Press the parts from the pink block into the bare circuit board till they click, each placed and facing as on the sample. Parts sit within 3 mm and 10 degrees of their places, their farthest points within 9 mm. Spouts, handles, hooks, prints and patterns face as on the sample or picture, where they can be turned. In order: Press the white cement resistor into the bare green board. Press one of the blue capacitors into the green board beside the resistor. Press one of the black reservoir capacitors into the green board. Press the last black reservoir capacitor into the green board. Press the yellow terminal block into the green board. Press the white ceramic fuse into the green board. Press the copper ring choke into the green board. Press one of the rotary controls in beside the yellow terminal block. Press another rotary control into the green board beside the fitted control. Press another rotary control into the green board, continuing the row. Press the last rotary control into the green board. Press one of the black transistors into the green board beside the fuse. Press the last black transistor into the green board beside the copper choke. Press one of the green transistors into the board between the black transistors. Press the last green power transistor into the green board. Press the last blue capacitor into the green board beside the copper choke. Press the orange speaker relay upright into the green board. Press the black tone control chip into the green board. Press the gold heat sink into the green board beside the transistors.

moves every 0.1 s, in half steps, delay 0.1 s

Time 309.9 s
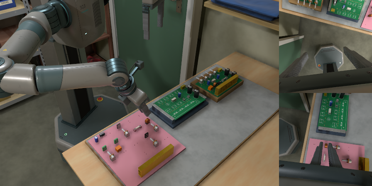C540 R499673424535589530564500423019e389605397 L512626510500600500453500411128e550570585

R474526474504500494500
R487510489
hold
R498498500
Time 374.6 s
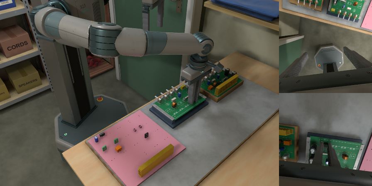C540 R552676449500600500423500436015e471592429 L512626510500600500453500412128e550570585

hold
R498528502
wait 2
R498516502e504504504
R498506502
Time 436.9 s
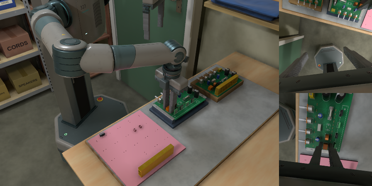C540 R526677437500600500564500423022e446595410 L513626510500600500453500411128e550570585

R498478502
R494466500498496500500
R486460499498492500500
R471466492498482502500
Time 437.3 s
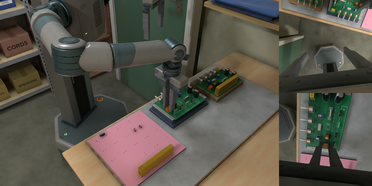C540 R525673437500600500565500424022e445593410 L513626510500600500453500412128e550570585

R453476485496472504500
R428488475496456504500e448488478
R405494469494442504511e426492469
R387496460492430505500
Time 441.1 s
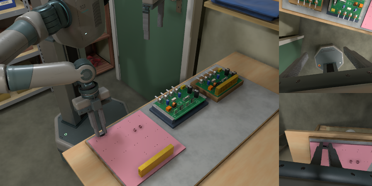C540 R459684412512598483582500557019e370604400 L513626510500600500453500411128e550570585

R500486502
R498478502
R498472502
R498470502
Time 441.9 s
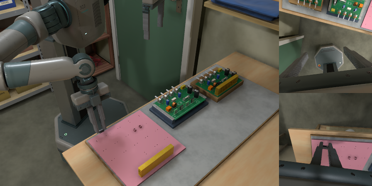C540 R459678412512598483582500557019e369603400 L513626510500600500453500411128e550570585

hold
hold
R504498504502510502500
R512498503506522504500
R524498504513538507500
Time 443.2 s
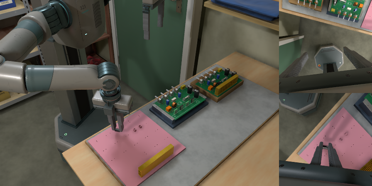C540 R477678413505599513594500466019e389600398 L513626510500600500453500411128e550571585

R588494501532610474500
R588492497528610468500
R588492495523608464500
R582492492517600465500
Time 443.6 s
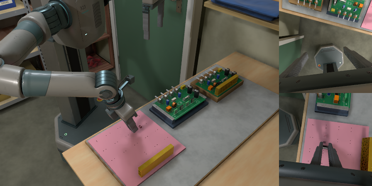C540 R493678413534592519550499413019e386602398 L513626510500600500453500412128e550571585

R574492491511590465500
R566490491506582467500
R560492492502576468500e510528499 Le502504498
R557490490500574470500e524544498 Le504504498
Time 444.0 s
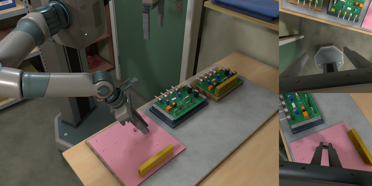C540 R503677411553585503508499400019e384604398 L513626510500600500453500411128e550571586

R557492488496576470500e540560497
R559490484492580469500e564576499
R559488480488586467500
R557488480486584467500
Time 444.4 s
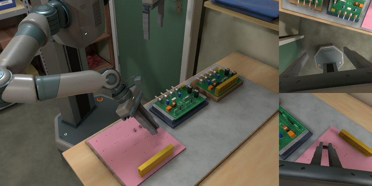C540 R514677408561574472460498408019e394615397 L513626510500600500453500411128e550571585

R549492482484580469500e631556514
R537500487484566477500
R527506490487550483500
R516506495491530491500
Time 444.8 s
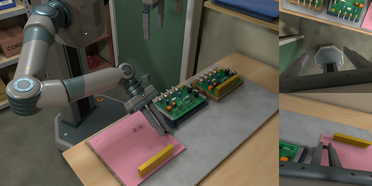C540 R521677405554562443428500431019e412624400 L513626510500600500453500412128e550571585

hold
hold
R498498500498502500500
hold
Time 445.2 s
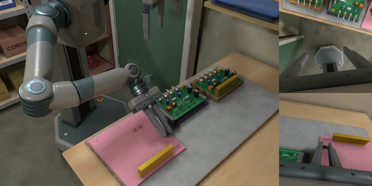C540 R522677404552560439424500436019e416626401 L513626510500600500453500412128e550571585

hold
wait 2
R500500502
R500504502
R500508502
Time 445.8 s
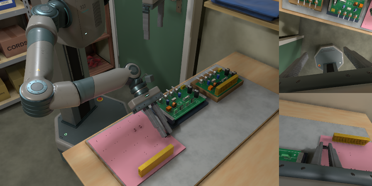C540 R522678404552560438423500436019e416626401 L513626510500600500453500411128e550571585

R500508502
R500508502
R500506502
R500506502
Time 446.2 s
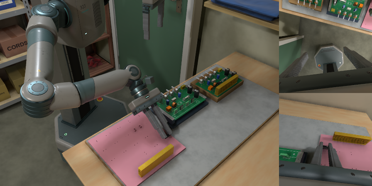C540 R522680404552560438423500436019e416627401 L513626510500600500453500411128e550571585

R498506502
R498506502
R498504502
R498502502
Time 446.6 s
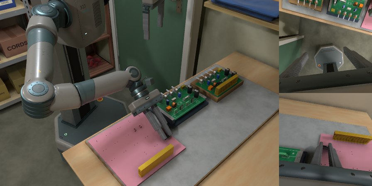C540 R522681404552560438423500436019e416628401 L513626510500600500453500411128e550571585

hold
hold
hold
R500498502500500500510
R500498502500500500508
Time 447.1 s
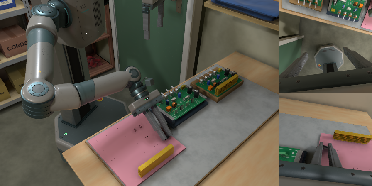C540 R522681404552560438423500436020e416628401 L513626510500600500453500411128e550571585

hold
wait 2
R498494504
R498490504
R498484502
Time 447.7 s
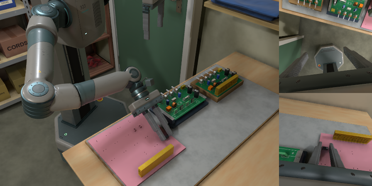C540 R522681404552560439423500436027e416628401 L513626510500600500453500411128e550571585

R500476502
R500468502
R500460502
R498458502e504480498
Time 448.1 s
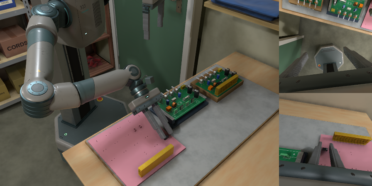C540 R522678404552560439423500436027e416626401 L513626510500600500453500411128e550571585

R498460502e504480498
R498468502e504482498
R498476502
hold
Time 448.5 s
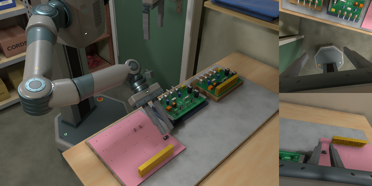C540 R522672404552560439423500436027e416623400 L513626510500600500453500411128e550571585

hold
R500496502
hold
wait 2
R498498500504512504500
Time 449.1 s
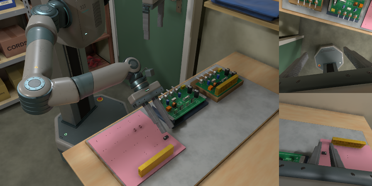C540 R522671404552560439423500436027e416622400 L513626510500600500453500411128e550571585

R496500498511524507500
R494502498521542512500
R490504499529558516495
R486506499544578519500e605494532
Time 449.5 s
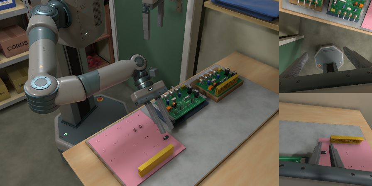C540 R521672403536568436412501452025e425622402 L513626510500600500453500411128e550571585

R484508503553594518500e607472534
R486508507563606511500e595448531
R489504513568612501500e574440525
R495502514568614491500e545462517
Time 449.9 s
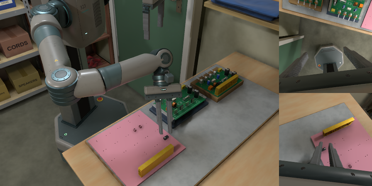C540 R520674403502586450400501498022e437619406 L513626510500600500453500412128e550571585

R499502516565610481500
R505512514554598476500
R509522511544584475500
R509528507532566478500
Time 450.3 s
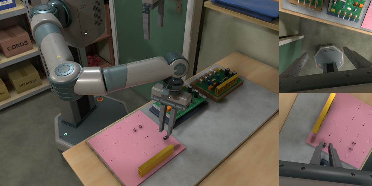C540 R520676405492599489420500561022e440616407 L513626510500600500453500412128e550570585

R508524505521548480500
R504516504511530487500
hold
hold
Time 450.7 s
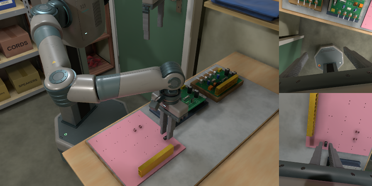C540 R521680405499600500435500576022e437620406 L513626510500600500453500411128e550570585

hold
hold
R498504502
R496510502
R496516502
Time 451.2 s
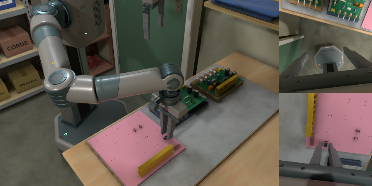C540 R521680406500600500436500577022e436620406 L513626510500600500453500411128e550570585

R498516502
R498514504
hold
R498504504
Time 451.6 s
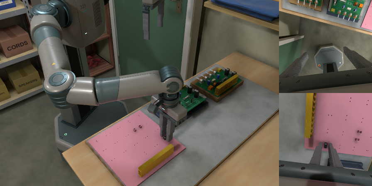C540 R521683406500600500436500577022e436622406 L513626510500600500453500411128e550570585

hold
R500498502500500500478
hold
hold
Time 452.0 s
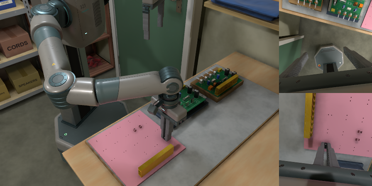C540 R521684406500600500436500577009e436622406 L513626510500600500453500412128e550570585

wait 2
R498494502
R498492502
R498490502
R498488502
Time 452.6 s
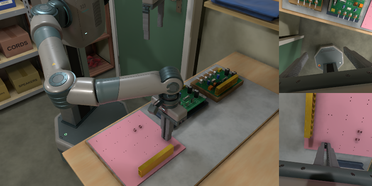C540 R521683406500600500436500577009e436622406 L513626510500600500453500411128e550570585

hold
hold
hold
hold
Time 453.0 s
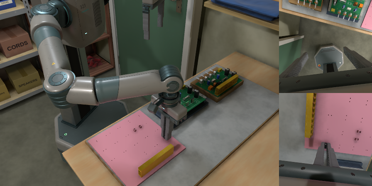C540 R521682406500600500436500577009e436621406 L513626510500600500453500411128e550570585

R503484508500486500500
R505470516500470500500
R510448527500448500500
R513434537500428500500
R518428547500404500500
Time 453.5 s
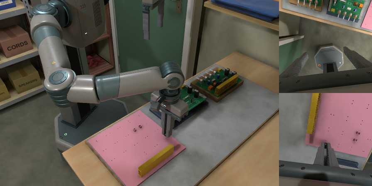C540 R522679407500600500426500567009e437620406 L513626510500600500453500411128e550570585

R520436557500386500500
R523452564500370500500
R525470566500362500500
R525484568500358500500
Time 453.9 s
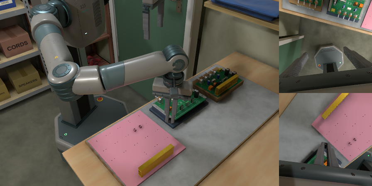C540 R525668417500600500400500504009e443614408 L513626510500600500453500411128e550570585

R525492570500356500500
R527496570500356500500
R527496570500356500500
R527498568502356500500
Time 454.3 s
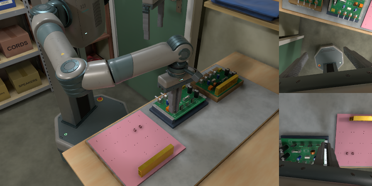C540 R530667428500600500428500430009e449613411 L513626510500600500453500411128e550570585

R525498568502356500500
R525498566502358500500
R523498564500364498500
R522500559500378498500
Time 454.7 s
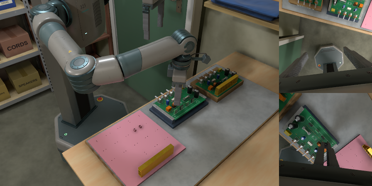C540 R534667438500600500501500400009e455612415 L513626510500600500453500411128e550570585

R518504551500396500500
R515510539500418500500
R510516529500440500500
R505514518500464500500
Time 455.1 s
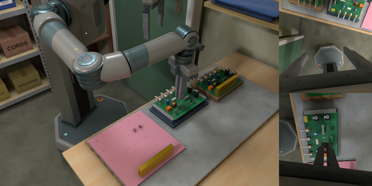C540 R538668446500600500555500416009e459613417 L513626510500600500453500412128e550570585

hold
hold
hold
hold
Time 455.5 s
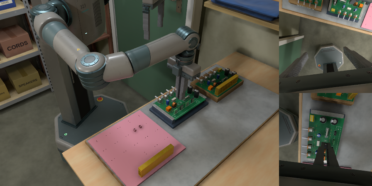C540 R538669447500600500564500423009e459613418 L513626510500600500453500412128e550570585

R498506502
R498514502
R498524502
R498526502
R498522502
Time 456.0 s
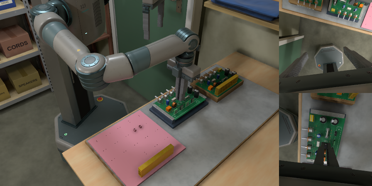C540 R538672448500600500564500423009e459615418 L513626510500600500453500411128e550570585

R500516502
R500512502
R498510502
R498510502
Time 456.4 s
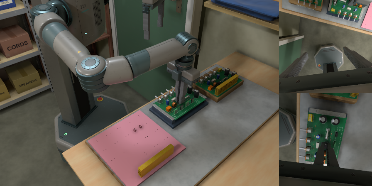C540 R538675448500600500564500423009e459617418 L513626510500600500453500411128e550570585

R498508502
R498506502
hold
R498502502
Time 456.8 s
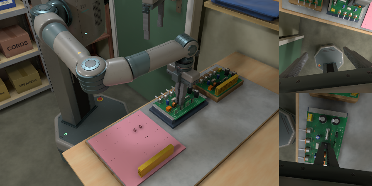C540 R538677447500600500564500423009e459617418 L513626510500600500453500412128e550570585

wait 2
R498500502
R498500502500498500510
R498500502500498500508
hold
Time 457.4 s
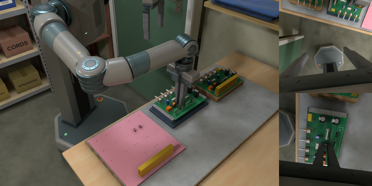C540 R538677447500600500564500423019e459617418 L513626510500600500453500411128e550570585

hold
R498494502
R498484502
R498472502
R498458496
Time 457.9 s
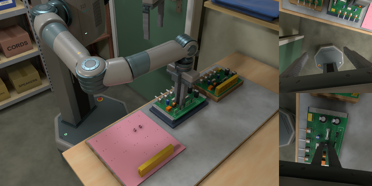C540 R538676447500600500565500424017e459617418 L513626510500600500453500411128e550570585

R493452488
R486460467
R476472446
R464486416
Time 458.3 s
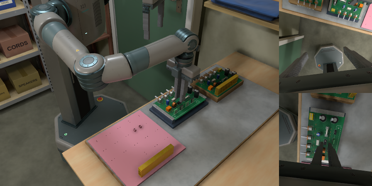C540 R537669444500600500565500424017e456613416 L513626510500600500453500412128e550570585

R454494391500502500511
R446496368
R441498354
R436498346
